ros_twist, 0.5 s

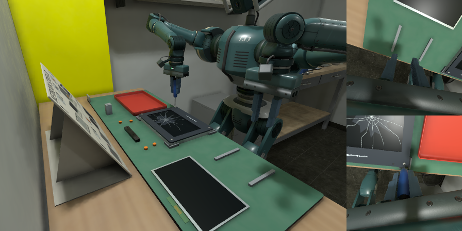R 341 -111 115, 0 0 -100, 33 -94 0, 17. L 398 378 181, 0 0 -100, 15 -99 0, 30. Base. Camera 834 639 392, -49 -77 -41, -84 53 2

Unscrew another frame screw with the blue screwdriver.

right_twist: {linear: {x: 0.000, y: 0.000, z: 0.000}, angular: {x: 0.00, y: 0.01, z: -1.96}}
right_gripper: {position: 0.000}
left_twist: {linear: {x: 0.000, y: 0.000, z: 0.000}, angular: {x: 0.00, y: 0.00, z: 0.00}}
left_gripper: {position: 0.030}
cmd_vel: {linear: {x: 0.000, y: 0.000}, angular: {z: 0.000}}
